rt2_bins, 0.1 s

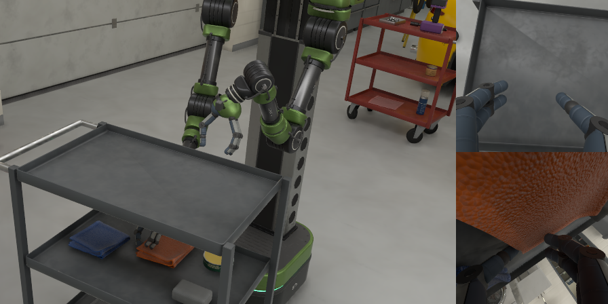R 663 -66 543, 71 34 -62, -1 88 47, 36, tips 0 -27 146, 12 26 147, -12 26 147. L 610 159 974, 42 6 -90, 13 -99 0, 69, tips 0 43 146, 12 -42 147, -12 -44 147. Camera 1776 926 1637, -76 -47 -44, -56 82 8

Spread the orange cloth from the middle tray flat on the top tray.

0 128 129 130 128 128 128 182 128 128 128 128 128 128 128 128 128 128 128 128 128 128 128 157 128 125 128 128 131 128 128 131 128
